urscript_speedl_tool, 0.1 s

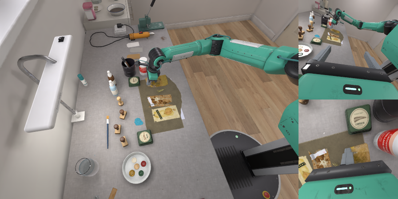R -25 673 529, -24 97 -3, -13 0 99, 0. L 165 501 -64, 6 18 98, 98 -21 -2, 110. Camera 706, -2 85 52, 100 3 0

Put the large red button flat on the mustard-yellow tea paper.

speedl(in_tool([-0.008, 0.005, 0.022, 0.00, 0.00, 0.00]), a=5) # right
rq_move(254) # right
speedl(in_tool([0.000, 0.000, 0.000, 0.00, 0.00, 0.00]), a=5) # left
rq_move(0) # left
